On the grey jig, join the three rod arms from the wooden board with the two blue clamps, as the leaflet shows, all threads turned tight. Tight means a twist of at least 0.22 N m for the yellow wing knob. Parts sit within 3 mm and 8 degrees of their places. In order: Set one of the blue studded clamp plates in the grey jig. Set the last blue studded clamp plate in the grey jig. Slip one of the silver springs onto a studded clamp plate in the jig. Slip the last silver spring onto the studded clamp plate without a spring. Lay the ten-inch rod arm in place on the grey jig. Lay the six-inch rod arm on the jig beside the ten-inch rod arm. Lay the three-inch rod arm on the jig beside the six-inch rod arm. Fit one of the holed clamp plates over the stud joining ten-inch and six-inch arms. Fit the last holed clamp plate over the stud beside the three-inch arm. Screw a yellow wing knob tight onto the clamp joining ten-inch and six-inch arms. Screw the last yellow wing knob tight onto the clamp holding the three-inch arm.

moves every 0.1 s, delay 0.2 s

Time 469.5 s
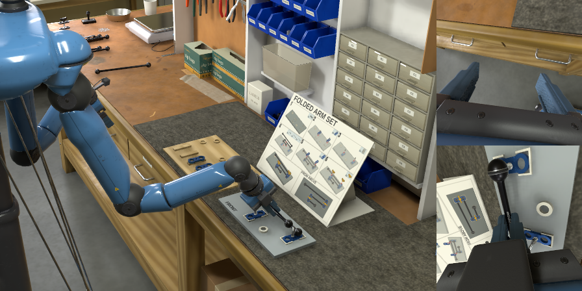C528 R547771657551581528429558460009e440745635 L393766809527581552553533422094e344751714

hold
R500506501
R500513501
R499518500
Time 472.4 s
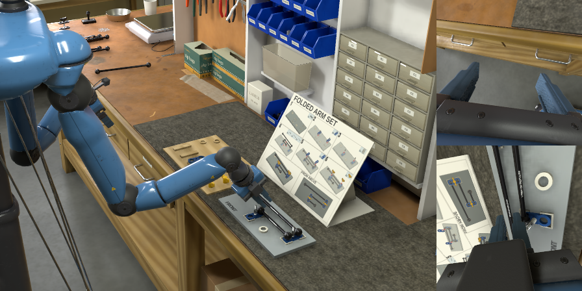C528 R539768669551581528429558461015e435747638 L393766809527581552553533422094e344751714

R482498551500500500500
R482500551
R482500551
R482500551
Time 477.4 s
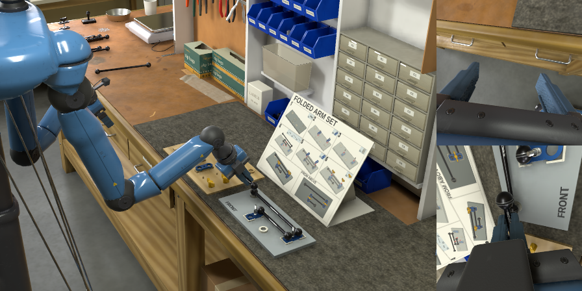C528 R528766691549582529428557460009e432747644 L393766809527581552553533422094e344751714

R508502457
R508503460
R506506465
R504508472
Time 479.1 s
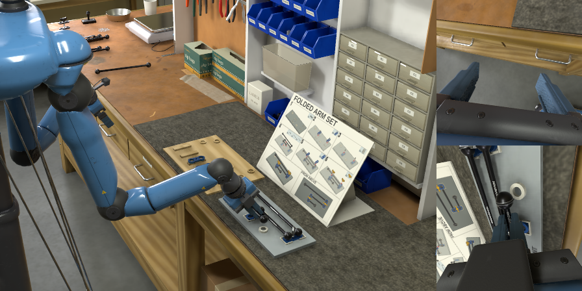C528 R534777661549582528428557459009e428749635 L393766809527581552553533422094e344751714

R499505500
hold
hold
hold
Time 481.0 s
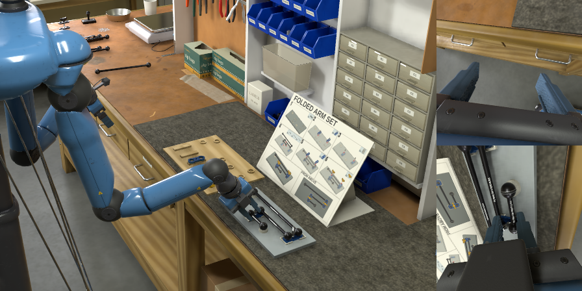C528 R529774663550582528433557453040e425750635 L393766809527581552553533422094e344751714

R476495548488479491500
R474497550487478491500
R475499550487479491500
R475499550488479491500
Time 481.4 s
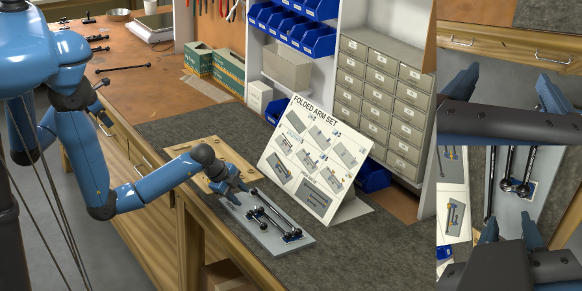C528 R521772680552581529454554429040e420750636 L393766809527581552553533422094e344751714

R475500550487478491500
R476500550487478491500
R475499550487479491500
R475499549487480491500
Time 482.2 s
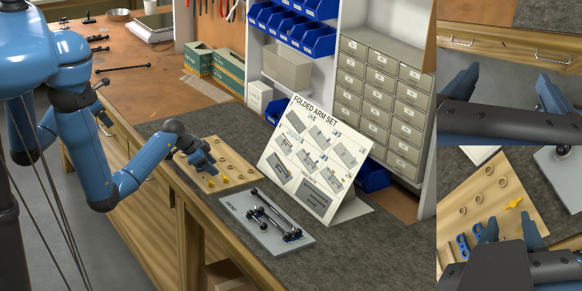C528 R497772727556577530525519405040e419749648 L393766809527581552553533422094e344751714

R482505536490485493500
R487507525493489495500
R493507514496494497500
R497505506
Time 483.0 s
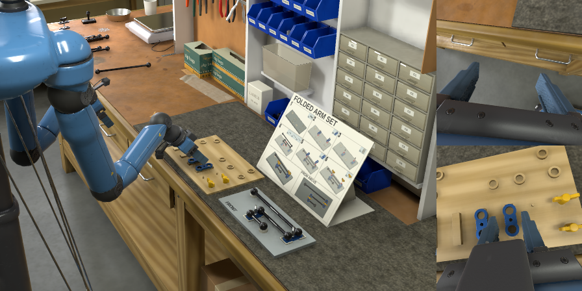C528 R489775744557576532549499413040e420747656 L393766809527581552553533422094e344751714

R504510502
R506514503
R507515504
R506512503
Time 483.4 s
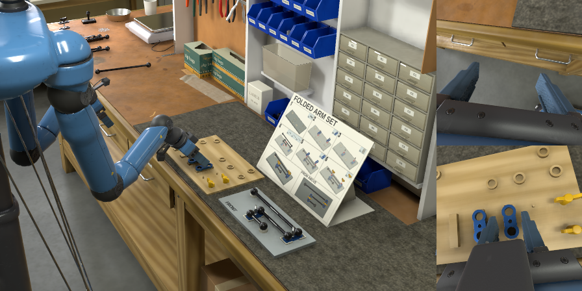C528 R490778745557576532549499413040e420747656 L393766809527581552553533422094e344751714

R503508502
R501504500
hold
hold
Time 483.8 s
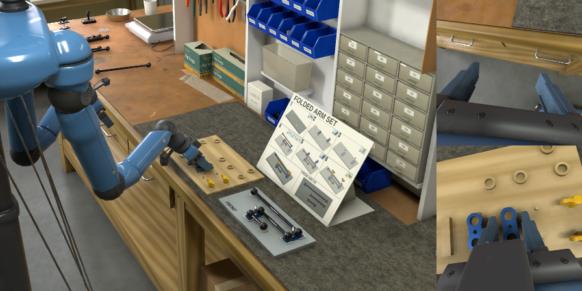C528 R493783746557576532549500413040e421747657 L393766809527581552553533422094e344751714

R500500500500500501460
hold
hold
hold
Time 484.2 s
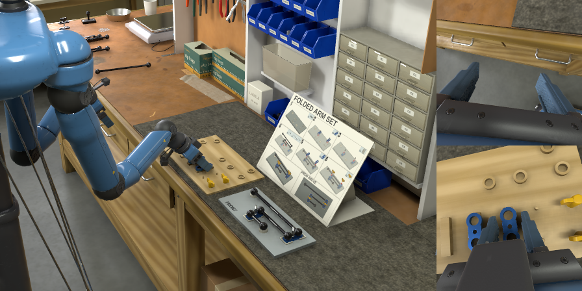C528 R493783746556576532549500413037e421747657 L393766809527581552553533422094e344751714

hold
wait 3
R500494500
R500487499
R502478497
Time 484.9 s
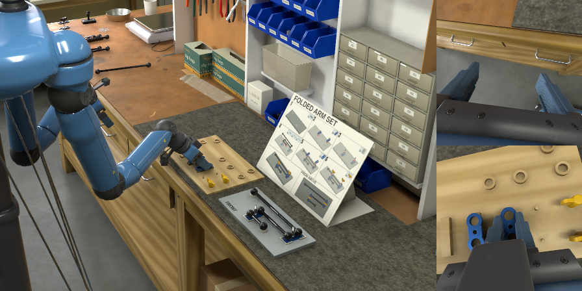C528 R493783746556576532549500413023e422747657 L393766809527581552553533422094e344751714

R505473492
R513474481
R521479469
R526486461
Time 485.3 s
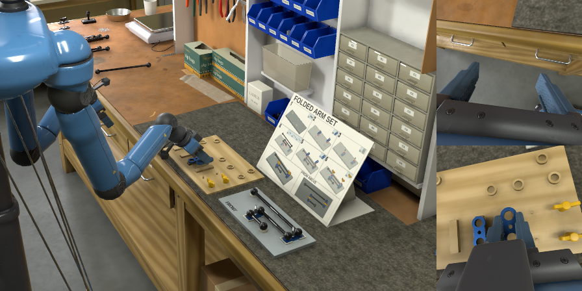C528 R494774744556576532549500413023e422746657 L393766809527581552553533422094e344751714

R528491458
R529495457
R529498458
R529499457
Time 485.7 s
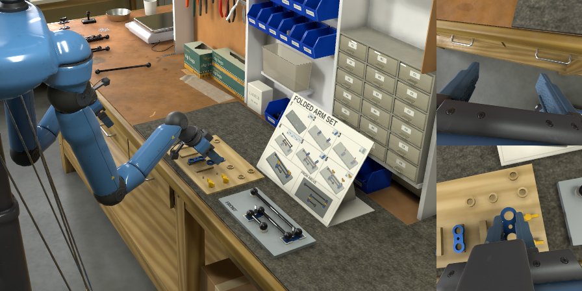C528 R506767726556576532549500413023e423748649 L393766809527581552553533422094e344751714

R529500457
R529500457
R529500457
R529499457
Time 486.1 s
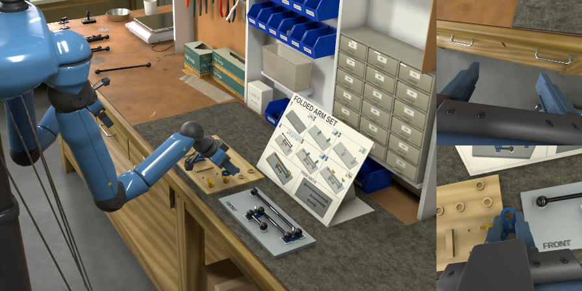C528 R517767709556576532549500413023e424749645 L393766809527581552553533422094e344751714

R529499457
R529499457
R529500457
R529500457
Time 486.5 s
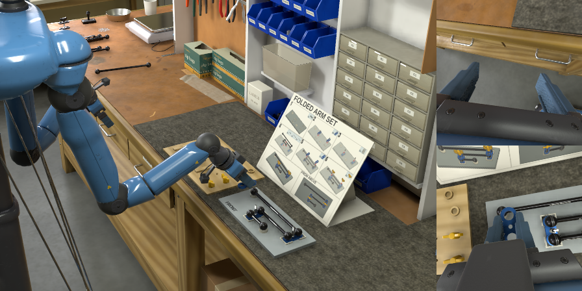C528 R532767688556576532549500413023e430748640 L393766809527581552553533422094e344751714

R529500457
R528500458
R527500459
R526501460
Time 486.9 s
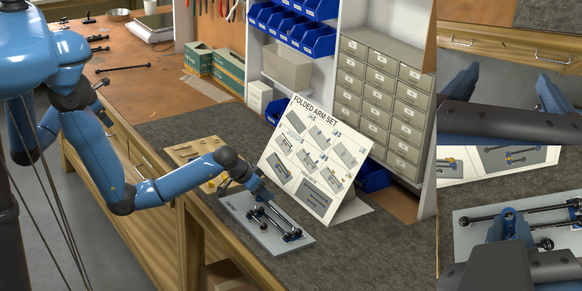C528 R543767671556576532549500413023e436747638 L393766809527581552553533422094e344751714

R525502463
R523503466
R520505470
R513507479
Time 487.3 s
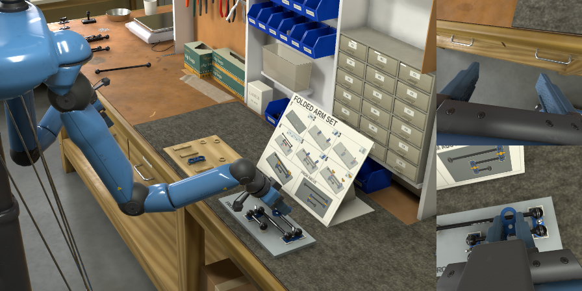C528 R556768652556576532549500413023e447742632 L393766809527581552553533422094e344751714

R507506488
R503504495
R500501499
hold
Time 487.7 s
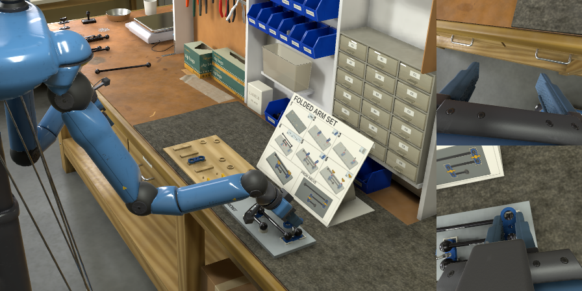C528 R562771644556576532549500413023e450741630 L393766809527581552553533422094e344751714

hold
R500503500
R500505500
R499506500
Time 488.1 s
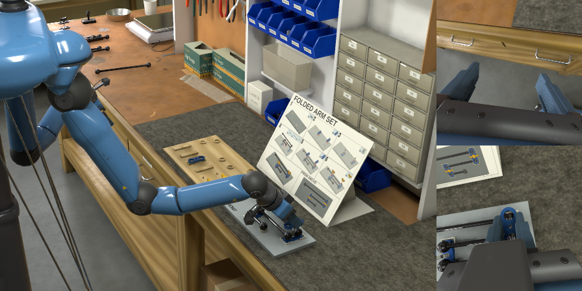C528 R562771644556576531549500413023e450741630 L393766809527581552553533422094e344751714

R499505500
hold
hold
R500500500
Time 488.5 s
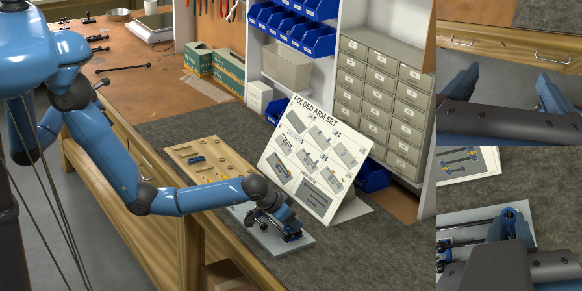C528 R562774644556576531549500413023e449741630 L393766809527581552553533422094e344751714

hold
R500500500
R500503500
R500506500
R500507500
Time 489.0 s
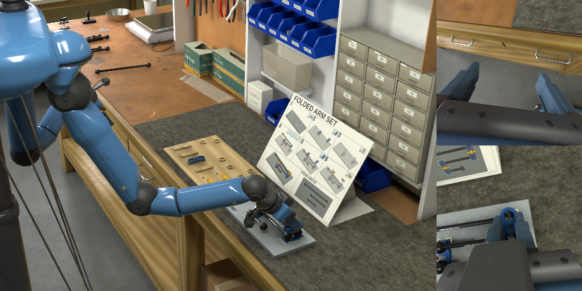C528 R562774644556576531549500413023e450741630 L393766809527581552553533422094e344751714

R500506499
R499504499
R499501500
hold
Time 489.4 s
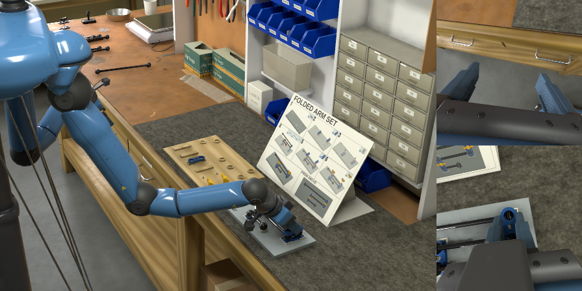C528 R562777644556576531549500413023e449741630 L393766809527581552553533422094e344751714

hold
R500500500500500500511
hold
hold
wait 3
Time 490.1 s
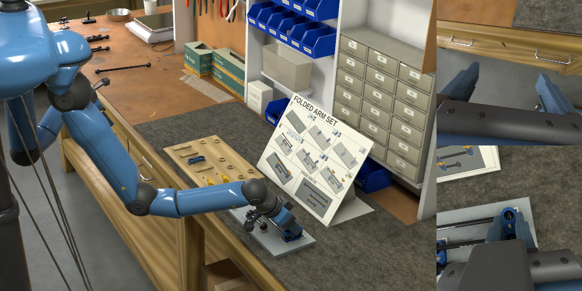C528 R562777644556576531549500413024e449741630 L393766809527581552553533422094e344751714

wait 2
R497495498
R493490496500500500506
R490485495
R490482496
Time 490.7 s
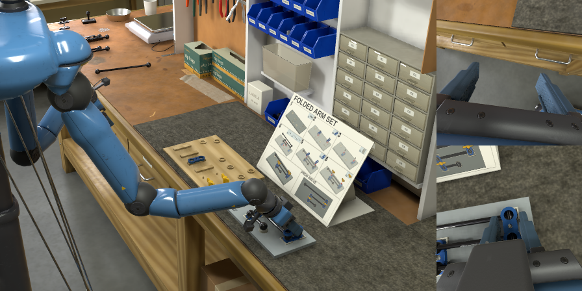C528 R561776643556576531549500413034e448742629 L393766809527581552553533422094e344751714

R490486503
R490491513
R484494526
R478496535
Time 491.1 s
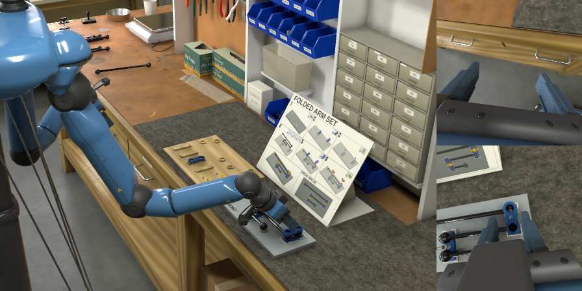C528 R556770643556576531549500413040e445743630 L393766809527581552553533422094e344751714

R473497541
R471498544
R471499544
R471500544
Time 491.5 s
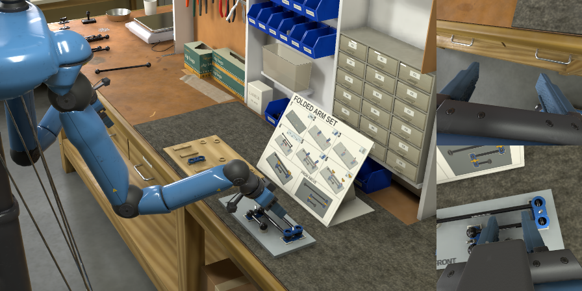C528 R548768657556576531549500413040e438746634 L393766809527581552553533422094e344751714

R471500544
R472500544
R472500544500500501500
R471500545
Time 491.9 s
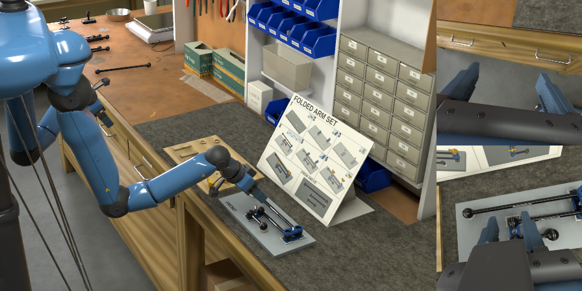C528 R533768679557576531549500413040e427749639 L393766809527581552553533422094e344751714

R471500544
R471500544
R471500544
R471500544
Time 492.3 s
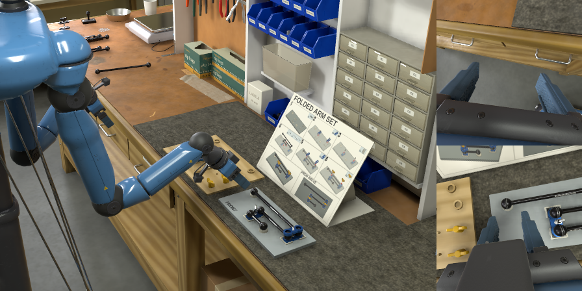C528 R522768696556577531548500412040e423749641 L393766809527581552553533422094e344751714

R471500544
R471500545
R471500545
R471500544500499501500
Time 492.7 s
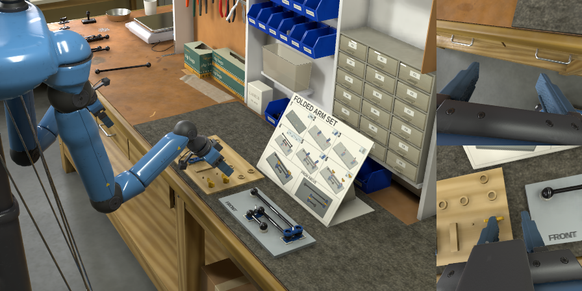C528 R507768718556577531548500412040e422749647 L393766809527581552553533422094e344751714

R472500542
R473501541
R475503540500500500500
R476505537
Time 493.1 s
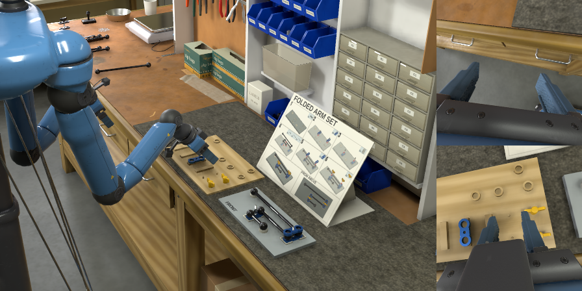C528 R495768737555577531549500413040e422747656 L393766809527581552553533422094e344751714

R478508533
R480511529
R487512519
R494512508
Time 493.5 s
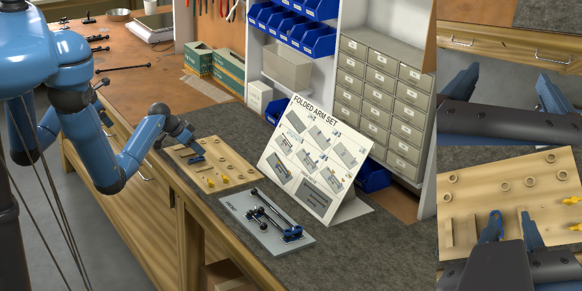C528 R485771753556577531549500413040e421744665 L393766809527581552553533422094e344751714

R498507502
R500502500500500501500
hold
hold
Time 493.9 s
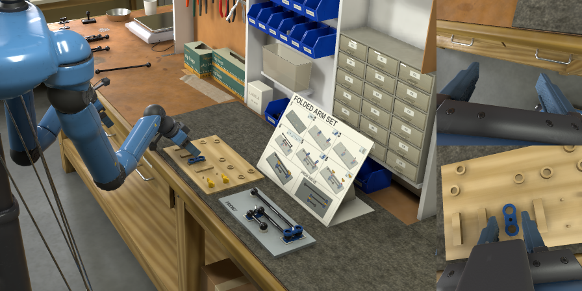C528 R482775757555577531549500413040e421744666 L393766809527581552553533422094e344751714

R502505501
R504510502
R506514503
R506515503
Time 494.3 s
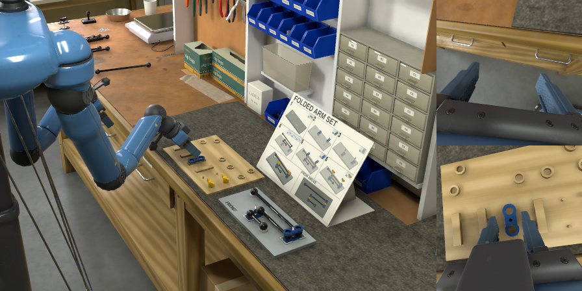C528 R483777758555578531549500413040e421743666 L393766809527581552553533422094e344751714

R505512503
R503508502
hold
R500500500
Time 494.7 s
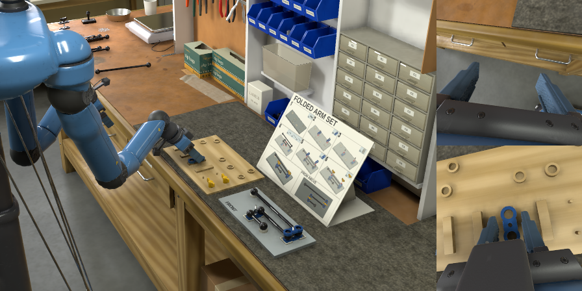C528 R485782759555578530549500413040e422743667 L393766809527581552553533422094e344751714

hold
R500500500500500500460
hold
hold
